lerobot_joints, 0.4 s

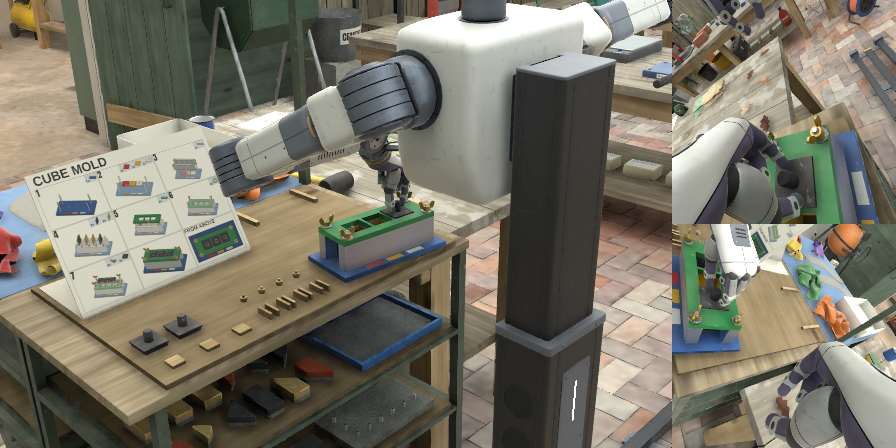R joints 41 100 -65 121 106 -31 -33, 389 -383 203, 0 0 -100, 75 67 0, 11, tips 15 29 125, 15 66 126, 7 44 74, -10 40 66, -21 39 60. L joints 61 12 -92 101 48 -53 21, 397 -147 117, 0 1 -100, -28 96 1, 17, tips 15 -25 124, 15 -69 125, 7 -43 69, -10 -40 61, -22 -40 55. Torso joints 815. Base. Camera -837 1092 861, 69 -59 -41, -67 -75 -4
{"right_j1.pos": 40.5, "right_j2.pos": 100.4, "right_j3.pos": -65.3, "right_j4.pos": 120.9, "right_j5.pos": 105.6, "right_j6.pos": -31.3, "right_j7.pos": -33.2, "right_grip.pos": 12, "right_thumb_x.pos": 15.1, "right_thumb_y.pos": 28.7, "right_thumb_z.pos": 124.5, "right_index_x.pos": 15.1, "right_index_y.pos": 65.5, "right_index_z.pos": 125.7, "right_middle_x.pos": 6.7, "right_middle_y.pos": 43.9, "right_middle_z.pos": 73.7, "right_ring_x.pos": -9.7, "right_ring_y.pos": 40.4, "right_ring_z.pos": 66.2, "right_little_x.pos": -21.1, "right_little_y.pos": 38.8, "right_little_z.pos": 59.8, "left_j1.pos": 61.2, "left_j2.pos": 11.8, "left_j3.pos": -91.8, "left_j4.pos": 101.1, "left_j5.pos": 48.3, "left_j6.pos": -53.4, "left_j7.pos": 21.0, "left_grip.pos": 17, "left_thumb_x.pos": 14.6, "left_thumb_y.pos": -24.9, "left_thumb_z.pos": 124.1, "left_index_x.pos": 15.2, "left_index_y.pos": -69.4, "left_index_z.pos": 125.2, "left_middle_x.pos": 6.7, "left_middle_y.pos": -43.4, "left_middle_z.pos": 69.4, "left_ring_x.pos": -9.9, "left_ring_y.pos": -40.3, "left_ring_z.pos": 61.0, "left_little_x.pos": -21.6, "left_little_y.pos": -40.2, "left_little_z.pos": 54.5, "t1.pos": 815.1, "forward.pos": 0.0, "left.pos": 0.0, "turn_left.pos": 0.0}

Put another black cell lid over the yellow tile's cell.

{"right_j1.pos": 40.5, "right_j2.pos": 100.4, "right_j3.pos": -65.3, "right_j4.pos": 120.9, "right_j5.pos": 105.6, "right_j6.pos": -31.2, "right_j7.pos": -33.2, "right_grip.pos": 12, "right_thumb_x.pos": 14.7, "right_thumb_y.pos": 28.1, "right_thumb_z.pos": 124.5, "right_index_x.pos": 15.0, "right_index_y.pos": 65.3, "right_index_z.pos": 125.7, "right_middle_x.pos": 6.6, "right_middle_y.pos": 43.9, "right_middle_z.pos": 73.1, "right_ring_x.pos": -9.8, "right_ring_y.pos": 40.5, "right_ring_z.pos": 66.2, "right_little_x.pos": -20.8, "right_little_y.pos": 38.7, "right_little_z.pos": 59.8, "left_j1.pos": 62.2, "left_j2.pos": 12.2, "left_j3.pos": -91.1, "left_j4.pos": 102.5, "left_j5.pos": 49.2, "left_j6.pos": -54.6, "left_j7.pos": 21.4, "left_grip.pos": 18, "left_thumb_x.pos": 14.7, "left_thumb_y.pos": -24.4, "left_thumb_z.pos": 124.1, "left_index_x.pos": 15.2, "left_index_y.pos": -68.8, "left_index_z.pos": 125.2, "left_middle_x.pos": 6.0, "left_middle_y.pos": -43.5, "left_middle_z.pos": 74.5, "left_ring_x.pos": -9.8, "left_ring_y.pos": -40.0, "left_ring_z.pos": 64.0, "left_little_x.pos": -21.6, "left_little_y.pos": -39.2, "left_little_z.pos": 58.5, "t1.pos": 815.2, "forward.pos": 0.0, "left.pos": 0.0, "turn_left.pos": 0.0}
